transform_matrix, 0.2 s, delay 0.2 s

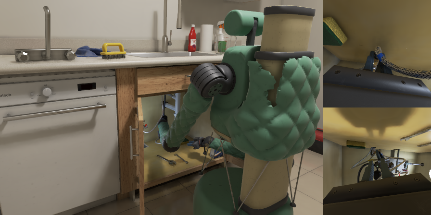R 639 -126 93, 91 18 -38, -29 92 -27, 20. L 905 -62 35, 35 -33 -88, 43 89 -17, 17. Base. Camera -741 991 906, 82 -50 -28, -52 -85 1
right matrix: -0.303 -0.291 0.908 0.639 -0.357 0.918 0.175 -0.126 -0.884 -0.271 -0.381 0.093; gripper: 0.020
left matrix: -0.835 0.427 0.346 0.905 0.315 0.888 -0.335 -0.062 -0.451 -0.171 -0.876 0.035; gripper: 0.017
base: 0.000 0.000 0.000

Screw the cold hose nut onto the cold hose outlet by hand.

right matrix: -0.302 -0.291 0.908 0.639 -0.358 0.917 0.175 -0.126 -0.884 -0.272 -0.381 0.093
left matrix: -0.836 0.426 0.346 0.904 0.314 0.888 -0.335 -0.061 -0.450 -0.172 -0.876 0.034; gripper: 0.032
